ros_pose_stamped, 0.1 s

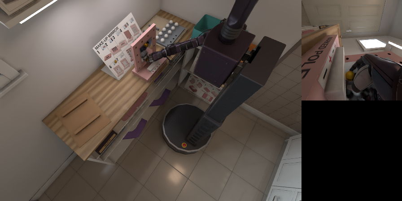R 503 -38 874, 74 31 -59, -1 89 45, 15, tips 14 19 103, 14 58 105, 5 36 58, -8 33 51, -18 33 46. Base. Camera -22 556 1817, 29 -32 -90, -79 -61 -4
pose: {position: {x: 0.5025, y: -0.0383, z: 0.8737}, orientation: {x: 0.089, y: 0.888, z: 0.216, w: 0.397}}
gripper: {position: 0.0155}
thumb: {thumb_x: 0.0138, thumb_y: 0.0193, thumb_z: 0.1035}
index: {index_x: 0.0135, index_y: 0.0585, index_z: 0.1046}
middle: {middle_x: 0.0054, middle_y: 0.0362, middle_z: 0.0577}
ring: {ring_x: -0.0081, ring_y: 0.0334, ring_z: 0.0512}
little: {little_x: -0.0181, little_y: 0.0328, little_z: 0.0464}
base: {forward: 0.0000, left: 0.0000, turn_left: 0.000}

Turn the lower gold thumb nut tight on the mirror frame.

pose: {position: {x: 0.5036, y: -0.0357, z: 0.8767}, orientation: {x: 0.021, y: 0.910, z: 0.076, w: 0.408}}
gripper: {position: 0.0152}
thumb: {thumb_x: 0.0137, thumb_y: 0.0191, thumb_z: 0.1031}
index: {index_x: 0.0136, index_y: 0.0577, index_z: 0.1045}
middle: {middle_x: 0.0054, middle_y: 0.0363, middle_z: 0.0570}
little: {little_x: -0.0178, little_y: 0.0328, little_z: 0.0464}
base: {forward: 0.0001, left: 0.0001, turn_left: 0.000}
